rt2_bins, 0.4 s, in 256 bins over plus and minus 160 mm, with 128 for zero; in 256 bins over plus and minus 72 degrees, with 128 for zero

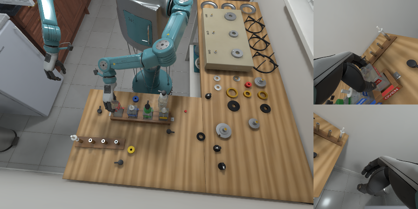R 629 -188 190, 0 0 -100, 100 4 0, 30, tips 15 24 125, 24 69 126, 6 69 125. L 607 146 131, 5 17 -98, -89 -43 -12, 46, tips 16 -15 125, 24 -76 125, 7 -76 125. Base. Camera 791 530 893, -37 -22 -90, -52 85 1

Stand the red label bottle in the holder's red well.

0 128 128 128 128 128 128 174 128 128 128 128 128 128 128 128 128 126 124 123 127 128 128 172 128 128 128 128 128 128 128 128 128 128 128 128
